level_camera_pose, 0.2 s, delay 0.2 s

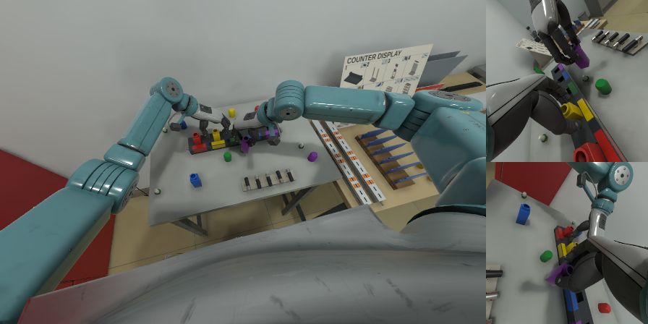R 8 452 340, 1 100 0, -91 1 42, 21, tips 15 28 124, 22 63 125, 4 64 126. L -103 489 405, 3 100 0, -96 2 -26, 47, tips 15 -16 124, 21 -78 125, 4 -78 125. Base. Camera 552, 0 87 50, 100 0 0
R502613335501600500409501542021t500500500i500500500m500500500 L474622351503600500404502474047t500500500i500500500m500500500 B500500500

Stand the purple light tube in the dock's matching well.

R520611356501600500400501504006t501516495i499490497m500494498 L481607346502600500404502473050t500501500i500498500m500498500
